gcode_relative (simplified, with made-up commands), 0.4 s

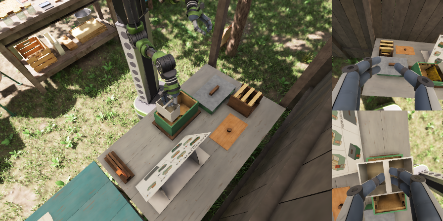R 424 -473 245, -14 -23 -96, -96 27 8, 6, tips 0 -12 144, 12 11 146, -12 11 146. L 434 -11 407, 79 -22 -57, -26 -96 0, 29, tips 0 23 146, 12 -22 147, -12 -22 147. Base. Camera 751 -960 1090, -31 44 -84, 87 49 -6

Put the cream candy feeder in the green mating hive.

T1 G91 G1 X-0.6 Y-1.2 Z-15.8 A0.4 B1.0 C-1.0 S0.0
T2 G91 G1 X0.0 Y0.0 Z0.0 A0.0 B0.0 C0.0 S28.8
